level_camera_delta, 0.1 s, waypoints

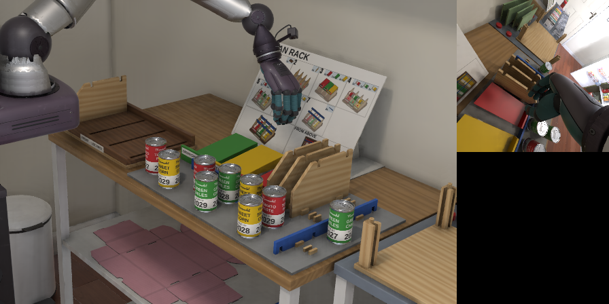R 153 640 1721, -8 99 8, 66 12 -75, 20, tips 15 29 124, 21 64 125, 4 64 125, -13 65 122, -28 67 109. Base. Camera 1662, 1 39 92, 100 -4 0

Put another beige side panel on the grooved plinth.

R568503442496493498499t500499499i500500500m500500500r500499499l500500500 B500500500
